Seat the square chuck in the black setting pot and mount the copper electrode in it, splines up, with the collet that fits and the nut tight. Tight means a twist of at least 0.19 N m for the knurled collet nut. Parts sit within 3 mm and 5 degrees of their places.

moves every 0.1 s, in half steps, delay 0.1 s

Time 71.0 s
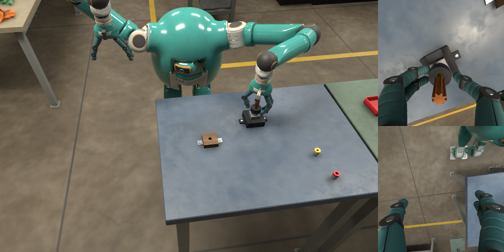C548 R422661490500600499600500506126t500425646i512574647m488574647e379624548 L569704459501600502407501538047t500532645i512468646m488469646e622651510

L502456500t500518500i500483500m500483500
L500434500t500524500i500476500m500476500
L498426502t500524501i500474500m500474500e490474501
L498432502t500526500i500478500m500473500e490474501
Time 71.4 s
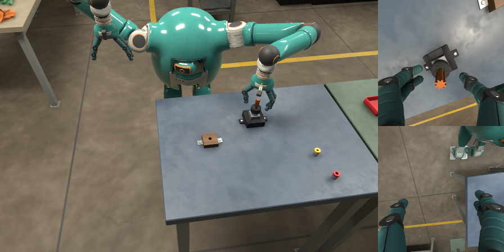C548 R422661490500600499600500506126t500425646i512574647m488574647e379624548 L570694459501600501407501538087t500553645i512449647m488449647e620647511

L499444506t500519500
L499456512500502500500t500510499i500489499
L498464518
L496468526500500500500
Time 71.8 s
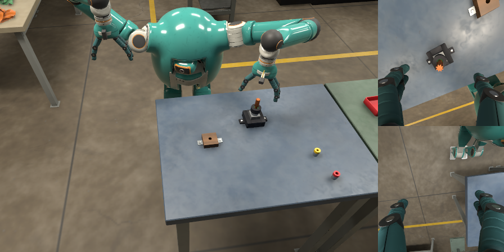C548 R422661490500600499600500506126t500425646i512574647m488574647e379624548 L569682461501600501408501538126t500575645i512428646m488426647e619644511

L495474536
L494480544
L494484548
L494488548
